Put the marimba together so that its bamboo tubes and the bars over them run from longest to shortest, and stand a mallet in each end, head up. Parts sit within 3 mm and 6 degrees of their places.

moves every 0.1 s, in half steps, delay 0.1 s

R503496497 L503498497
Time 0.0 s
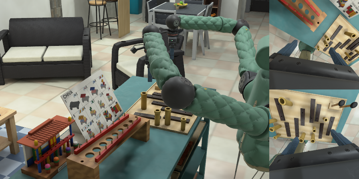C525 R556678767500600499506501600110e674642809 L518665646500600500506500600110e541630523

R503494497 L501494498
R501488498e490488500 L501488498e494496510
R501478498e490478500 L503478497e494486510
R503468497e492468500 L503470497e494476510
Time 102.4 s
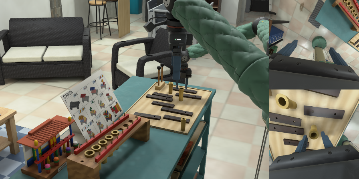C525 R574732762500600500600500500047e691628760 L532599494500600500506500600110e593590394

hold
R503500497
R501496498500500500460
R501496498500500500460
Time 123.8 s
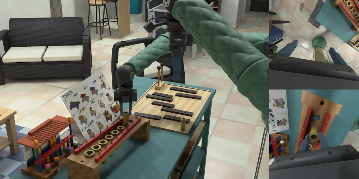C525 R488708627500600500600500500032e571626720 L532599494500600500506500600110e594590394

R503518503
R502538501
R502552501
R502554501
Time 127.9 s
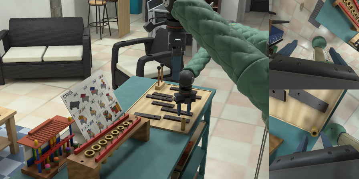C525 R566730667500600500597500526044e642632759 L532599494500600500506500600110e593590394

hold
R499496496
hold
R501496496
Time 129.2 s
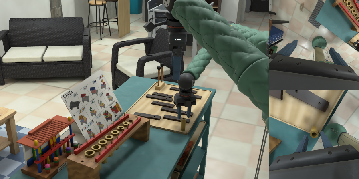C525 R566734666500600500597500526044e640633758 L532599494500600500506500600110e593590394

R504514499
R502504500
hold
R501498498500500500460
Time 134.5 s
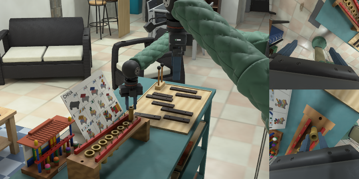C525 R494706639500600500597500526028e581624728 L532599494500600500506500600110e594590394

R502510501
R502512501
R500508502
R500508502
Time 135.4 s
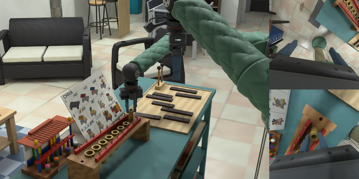C525 R494710639500600500597500526028e580626728 L532599494500600500506500600110e594590394

R502530501
R502548500
R502556500e484526485
R502546500
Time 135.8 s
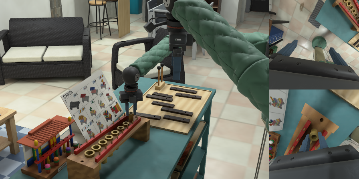C525 R494716639500600500597500526028e580629727 L532599494500600500506500600110e594590394

R502526501500500500510
R504510501500500500508
hold
hold
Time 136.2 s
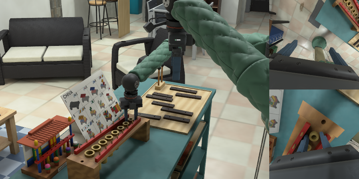C525 R494724639500600500597499526037e579632726 L532600494500600500506500600110e594590394

hold
hold
R502484501
R502466501500498500500
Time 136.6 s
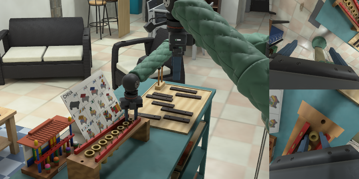C525 R494724639500600500597500526036e579632726 L532599494500600500506500600110e594590394

R508440508500492500500
R519426518500482500500e513470513
R533438537500476502500e531470528
R550464558500476500512
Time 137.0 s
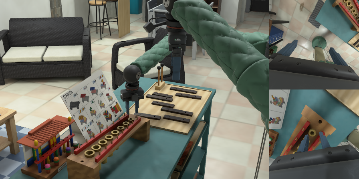C525 R496711641500600500594500535036e582627729 L532600494500600500506500600110e594590394

R564494573500478498500
R567516577500478498500
R567526579500480500500
R568528581500480500500e571508541
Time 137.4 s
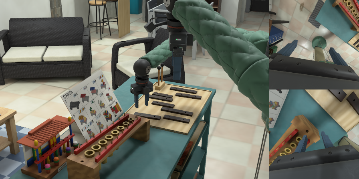C525 R510711656500600500586500550048e597626740 L532599494500600500506500600110e594590394

R567524579500480500500
R569522578500480500500
R569524576500480500500
R567524577500480498500
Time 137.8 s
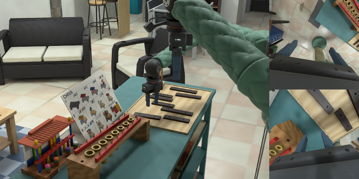C525 R524717674499600500578501563048e616627751 L532599494500600500506500600110e594590394

R569526578501480498500
R569526578502480500500
R569524576500480500500
R567524577500480500500
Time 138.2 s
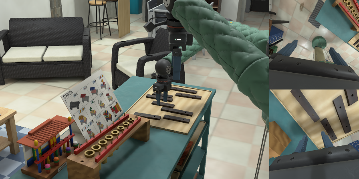C525 R539723691500600500567500574048e637629758 L532599494500600500506500600110e594590394

R567524577500480500500
R569524576500478500500
R569524576502478500500
R566530573502480500500
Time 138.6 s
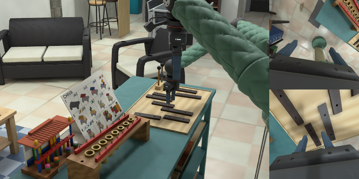C525 R553729708500600500555500584048e657630761 L532599494500600500506500600110e593590394

R552548556500480500500
R533560537500480500500
R519556520502486500500
R508538506500492500500
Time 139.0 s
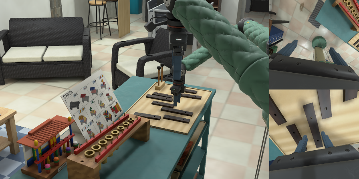C525 R563741719500600500542500591048e669629762 L532599494500600500506500600110e593590394

R502516500
hold
hold
hold
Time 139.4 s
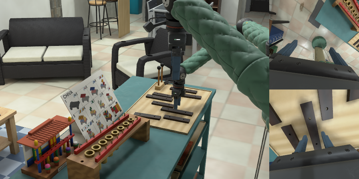C525 R563745720500600500540500592048e668630762 L532599494500600500506500600110e593590394

hold
hold
R499496496
R499496494
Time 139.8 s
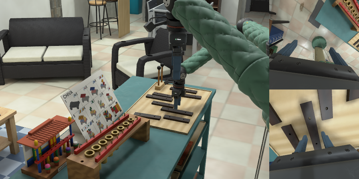C525 R563744720500600500540500592048e668630762 L532599494500600500506500600110e593590394

hold
hold
hold
R503506497
R503516497
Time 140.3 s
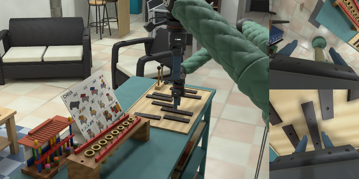C525 R563744719500600500540500592048e667630762 L532599494500600500506500600110e593590394

R502524500
R502526500
R501524498
R501518498
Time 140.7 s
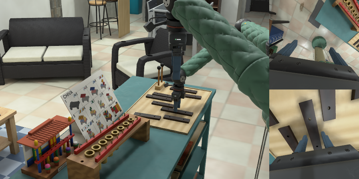C525 R563750719500600500540500592048e665631761 L532599494500600500506500600110e593590394

R501508498
hold
hold
R504496499502500500460
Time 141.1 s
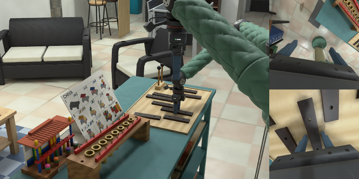C525 R563753719500600500540500592048e663632761 L532599494500600500506500600110e593590394

R502496500502500500460
R501496498500500500460
R501496498500500500460
hold
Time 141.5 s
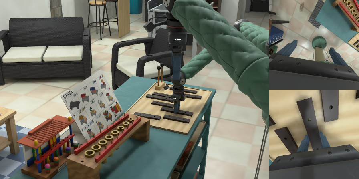C525 R563753719500600500540500592035e663632761 L532599494500600500506500600110e593590394

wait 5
R504496499
hold
hold
hold
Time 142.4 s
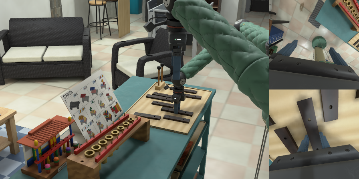C525 R563753719500600500540500592035e663632761 L532599494500600500506500600110e593590394

R501480498
R501460498
R496432493
R490408482
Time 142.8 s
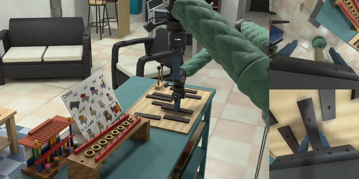C525 R563748719500600500540500592035e665631761 L532599494500600500506500600110e593590394

R480400466500502500500
R468408450
R454426433500502500500
R445444420e415496495 Le491502506
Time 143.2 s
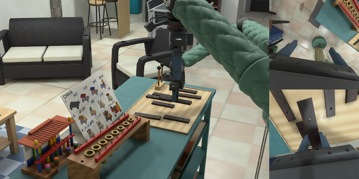C525 R557728711500600500541500591035e666629762 L532599494500600500506500600110e594590394

R439460415500502500500
R430460403
R435466404500502500500
R442472409
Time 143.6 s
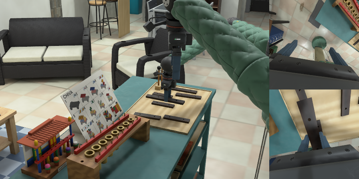C525 R544720693500600500542500591035e648628760 L531599494500600500506500600110e593590394

R440470409e385490471
R440470409500502500500
R439472412
R438472410
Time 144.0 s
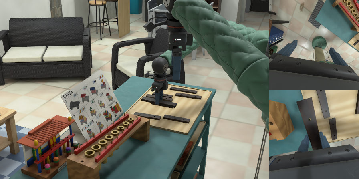C525 R530715674501600500543500590035e626627754 L532599494500600500506500600110e593590394

R438472410500502502500
R440472411e393494447
R440472411e399488443
R438470410498502500500e397490436
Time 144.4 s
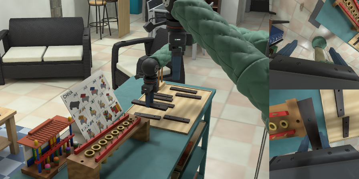C525 R517709655500600501544499590035e605626745 L532599494500600500506500600110e594590394

R439474412e400494431
R439474414e406498429
R439474412e407496425 Le491494506
R439478412500502502500e409498418
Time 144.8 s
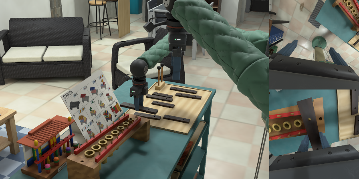C525 R502704635501600500545500589035e585623732 L532599494500600500506500600110e594590394

R441482413e415504417
R439480412e419500414 Le485508507
R439484412499502502500e424504413
R438486410e425506405
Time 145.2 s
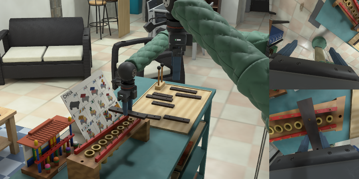C525 R489701616500600500546499589035e568622716 L532600494500600500506500600110e594590394

R439486414500502500500e430504403
R439490412500502500500e433508398
R437490414e440514399
R439494412e439518389
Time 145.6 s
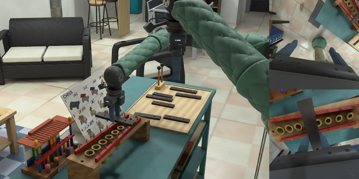C525 R474699596501600500548500588035e554621697 L532600494500600500506500600110e594590394

R439496415499502502500e446516389
R439498414e448520383
R439498414500502502500e456518379
R442510417e458524372
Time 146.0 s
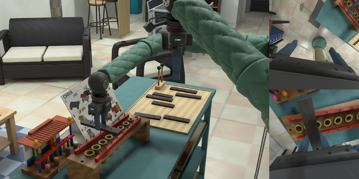C525 R460699576501600500549500587035e543623675 L532599494500600500506500600110e594589394

R451530431
R467548454499502502500
R485550479
R496536499
